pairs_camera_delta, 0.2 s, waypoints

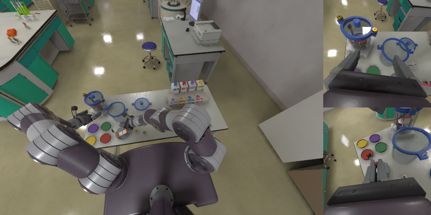R -301 128 847, -81 20 56, 15 -84 53, 9. L -515 39 838, 8 -35 93, 99 10 -5, 94. Base. Camera 972, 0 -53 -85

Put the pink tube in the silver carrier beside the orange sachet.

R: position x=-29 y=+42 z=+8 rotation rx=+0.0 ry=-2.2 rz=-2.7 grip=+1 | L: position x=+0 y=+0 z=+0 | base forward=+0 left=+0 turn_left=+0.0
